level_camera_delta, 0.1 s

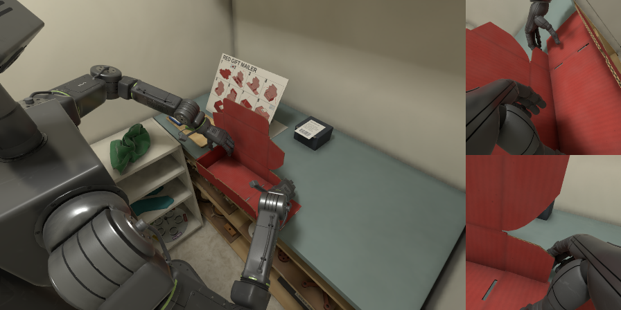R 116 669 502, -19 85 49, 80 -15 57, 62, tips 13 2 105, 18 77 105, 4 77 105, -11 77 102, -23 78 91. L -81 611 652, 8 98 20, -93 0 37, 62, tips 12 -2 105, 18 -77 105, 3 -76 106, -11 -77 102, -23 -78 91. Base. Camera 1488, -4 70 72, 100 6 0

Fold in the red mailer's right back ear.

R500500500500500500501t500500500i500500500r500500500l500500500 L505539492483489505499t500500500i500500500m500500500r500500500l500499501 B500500500
